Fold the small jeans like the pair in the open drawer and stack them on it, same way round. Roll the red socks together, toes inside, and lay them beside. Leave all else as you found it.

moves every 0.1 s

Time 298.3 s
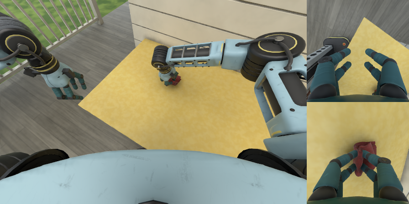C562 R524624353529592527567460562004t519494632i519514633m481512632r481490631e572547306 L423593312500600500500500600032t518525631i519476631m481476631r481524631e374544253 E500562

R492498479497496503500
R492497480497496503500
R493497481496496504500
R493497481496496504500
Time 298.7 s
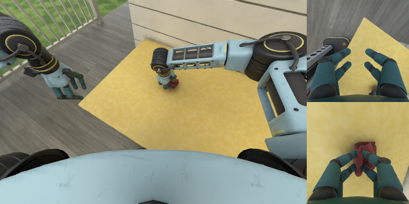C562 R521623347524594525565465567003t519494632i519514633m481512632r481490631e574547306 L423593312500600500500500600032t518525631i519476631m481476631r481524631e374544253 E500562

R493497481495496504500
R493497481495496504500
R494497481495497504500
R494498483496497504500
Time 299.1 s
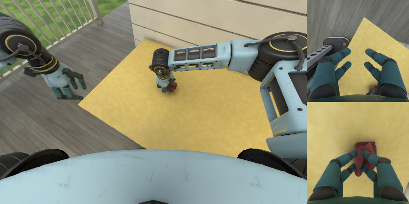C562 R518622340519596521564471571003t519494632i519513633m481512632r481490631e576546306 L423593312500600500500500600032t518525631i519476631m481476631r481524631e374544253 E500562

R495498485497497503500
R497498489497498503500
R498498491
hold
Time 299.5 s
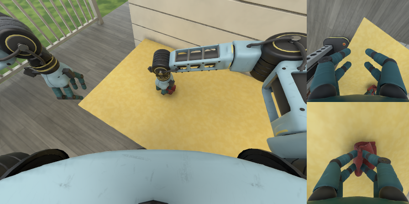C562 R516622337516597519563475574003t519494632i519513632m481512632r481490631e578547305 L423593312500600500500500600032t518525631i519476631m481476631r481524631e374544253 E500562

hold
hold
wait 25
R502498501498499502500
R504496503497498503500
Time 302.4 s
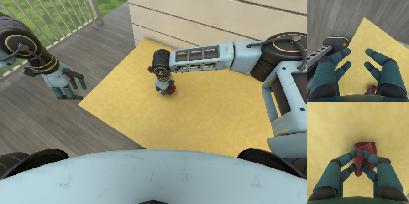C562 R516622337515597518563476574003t519494632i519513632m481512632r481490631e578547305 L423593312500600500500500600032t518525631i519476631m481476631r481524631e374544253 E500562

R507494507494498505500
R509492510492498507500
R511492513490498509500
R512492514489497510500
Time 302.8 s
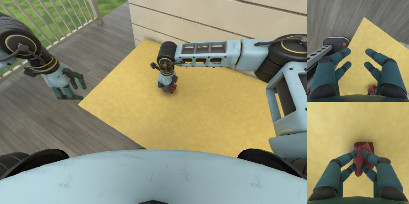C562 R518619340508599510562487577003t519494632i519513632m481512631r481490631e582547304 L423593312500600500500500600032t518525631i519476631m481476631r481524631e374544253 E500562

R512493514488497510500
R512494514488497510500
R512496514488497509500
R512498514487498509500
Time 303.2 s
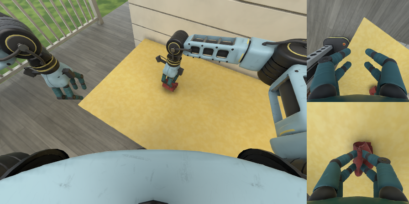C562 R522618344497600496560505580003t519494632i519512632m481511631r481490631e585549303 L423593312500600500500500600032t518525631i519476631m481476631r481524631e374544253 E500562

R512499514487498510500
R511500514488498510500
R511501513489499509500
R510501512489499508500
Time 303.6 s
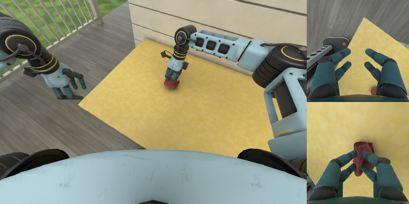C562 R525618349486597481557523579002t519494632i519512632m481511631r481490632e584552303 L423593312500600500500500600032t518525631i519476631m481476631r481524631e374544253 E500562

R508502509491499507500
R506501506494499505500
R504501503497500503500
hold
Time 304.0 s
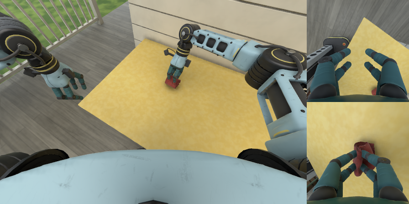C562 R527618352480594473554534577002t519494632i519512632m481511631r481489632e581555304 L423593312500600500500500600032t518525631i519476631m481476631r481524631e374544253 E500562

hold
hold
hold
R501498499501499499500
R501496499502499498500
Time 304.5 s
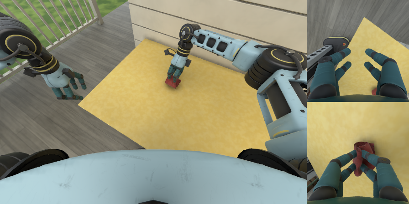C562 R527618352480594473554534577002t519494632i519512632m481511631r481489632e581555304 L423593312500600500500500600032t518525631i519476631m481476631r481524631e374544253 E500562

R500493499503500497500
R500490498505500497500
R500488498506500496500
R500487498507500496500
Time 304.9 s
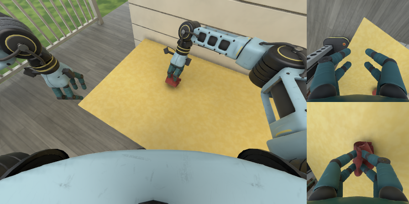C562 R527615352485596478556527579002t519494632i519512632m481511631r481489632e582552303 L423593312500600500500500600032t518525631i519476631m481476631r481524631e374544253 E500562

R500487498507500495500
R500487497507500495500
R500487496507500495500
R499488494507500495500
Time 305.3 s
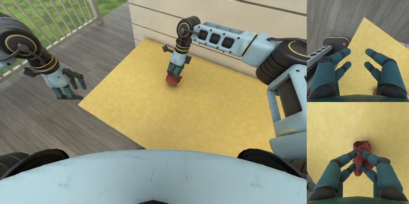C562 R527611352490598486557518580002t519494632i519512632m481511631r481490632e584549303 L423593312500600500500500600032t518525631i519476631m481476631r481524631e374544253 E500562

R498488493507500495500
R498488492507500495500e505486497
R497488491507500495500
R497489490507500495500
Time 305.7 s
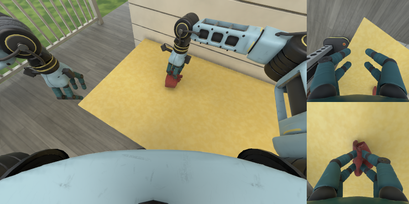C562 R526607349496600495558506581002t519494632i519512632m481511631r481490632e586544302 L423592312500600500500500600032t518525631i519476631m481476631r481524631e374543253 E500562

R497491491506500496500
R498494493504500497500
R500496496
hold
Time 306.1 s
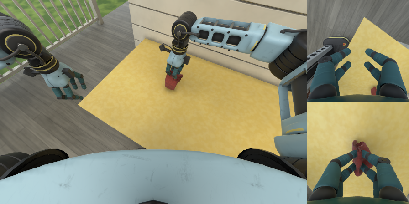C562 R526605347500600500558500582002t519494632i519512632m481511631r481490631e587542302 L423592312500600500500500600032t518525631i519476631m481476631r481524631e374544253 E500562

hold
hold
hold
hold
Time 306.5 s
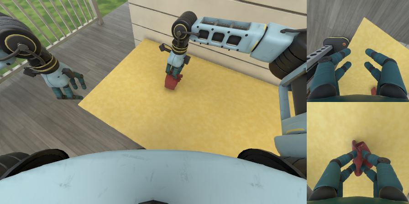C562 R526605347500600500558500582002t519494632i519512632m481511631r481490631e587542302 L423592312500600500500500600032t518525631i519476631m481476631r481524631e374544253 E500562

hold
hold
hold
hold
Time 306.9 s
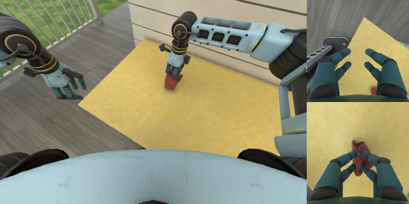C562 R526605347500600500558500582002t519494632i519512632m481511631r481490631e587542302 L423592312500600500500500600032t518525631i519476631m481476631r481524631e374544253 E500562

hold
hold
hold
hold
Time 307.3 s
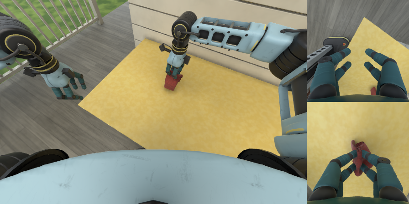C562 R526605347500600500558500582002t519494632i519512632m481511631r481490631e587542302 L423592312500600500500500600032t518525631i519476631m481476631r481524631e374544253 E500562

hold
hold
hold
hold
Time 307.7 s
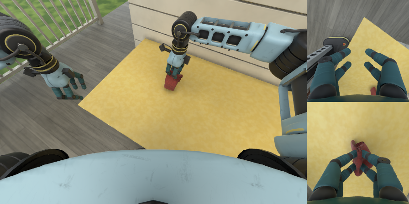C562 R526605347500600500558500582002t519494632i519512632m481511631r481490631e587542302 L423592312500600500500500600032t518525631i519476631m481476631r481524631e374544253 E500562

hold
hold
hold
hold
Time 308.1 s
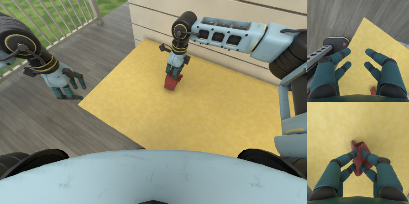C562 R526605347500600500558500582002t519494632i519512632m481511631r481490631e587542302 L423592312500600500500500600032t518525631i519476631m481476631r481524631e374544253 E500562

hold
hold
hold
hold
hold
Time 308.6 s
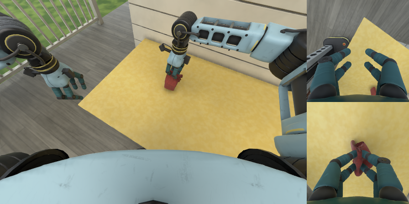C562 R526605347500600500558500582002t519494632i519512632m481511631r481490631e587542302 L423592312500600500500500600032t518525631i519476631m481476631r481524631e374544253 E500562

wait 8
R503497498501499500500
R506494496501498499500
R510490493502496499500
R514486491502494499500
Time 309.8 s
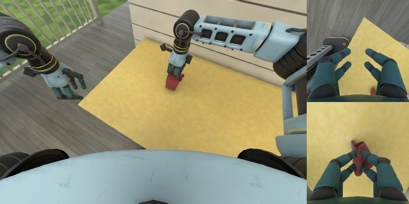C562 R527603346500600501555499583002t519494632i519512632m481511631r481490631e588541301 L423592312500600500500500600032t518525631i519476631m481476631r481524631e374544253 E500562

R519483489502493499500
R523483488502492498500
R525485486502491498500
R526488486503491498500
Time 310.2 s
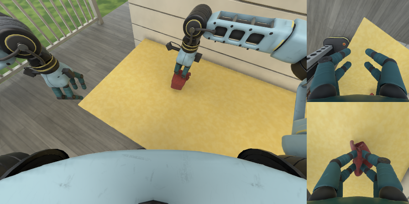C562 R535598342502600504547495588002t519494632i519512632m481511631r481490631e595539297 L423592312500600500500500600032t518525631i519476631m481476631r481524631e374544253 E500562

R527491485502491499500
R527492485502491499500
R528494485502491499500
R529495485502491499500
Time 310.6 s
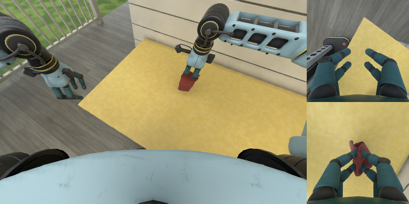C562 R544595338502600508538492592002t519494632i519512632m481511631r481490631e604538290 L423592312500600500500500600032t518525631i519476631m481476631r481524631e374544253 E500562

R529495485502491499500
R530496485502491499500
R530496485502491499500
R531497485502491499500
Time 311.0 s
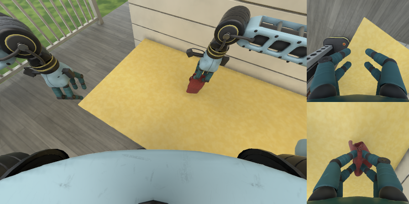C562 R554594333502599511528489595002t519494632i519512632m481511631r481490631e612539282 L423592312500600500500500600032t518525631i519476631m481476631r481524631e374544253 E500562

R529498486502491498500
R526499487502492498500
R520499490501494499500
R514499492501496499500
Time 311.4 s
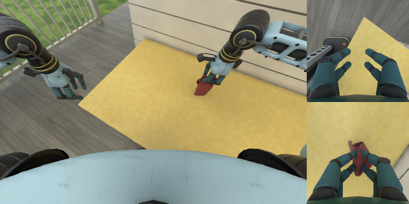C562 R562594330502599513519486597002t519494632i519512632m481511631r481490631e618540273 L423592312500600500500500600032t518525631i519476631m481476631r481524631e374544253 E500562

R508499495
R504500497
hold
hold
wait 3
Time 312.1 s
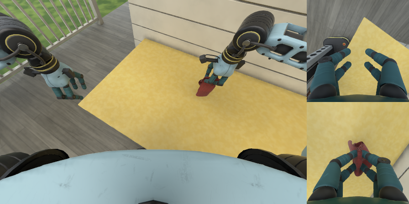C562 R563594329503599514518486597002t519494632i519512632m481511631r481490631e620541271 L423592312500600500500500600032t518525631i519476631m481476631r481524631e374544253 E500562

hold
R499499499
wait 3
E499500
E485497
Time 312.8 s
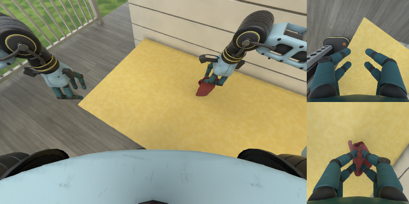C562 R563594329503599514518486597002t519494632i519512632m481511631r481490631e619541272 L423592312500600500500500600032t518525631i519476631m481476631r481524631e374544253 E500562

E458493
E425487
E392482
E367477
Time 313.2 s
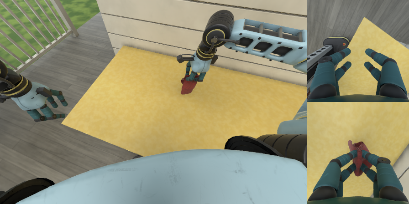C559 R538594341499599514493486599002t519494632i519512632m481511631r481490631e607542299 L406593289500600500475500597032t518525631i519476631m481476631r481524631e373544220 E486560

E351474
E347474
E356475
E376479
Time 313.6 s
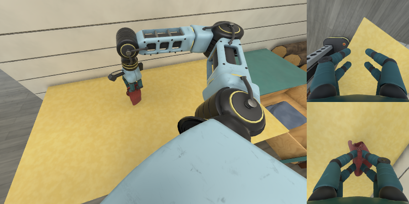C553 R468596341491599511436486576002t519494632i519512632m481511631r481490631e548543348 L392595222500600500423500563032t518525631i519476631m481476631r481524631e406546147 E449553

E405484
E441490
hold
hold
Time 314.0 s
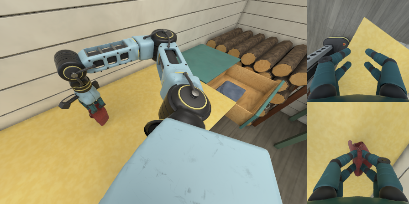C550 R434597324488599507415486551002t519494632i519512632m481511631r481490631e508544356 L401596187500600500406500535032t518525631i519476631m481476631r481524631e438547120 E431550

hold
hold
hold
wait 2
B496498497
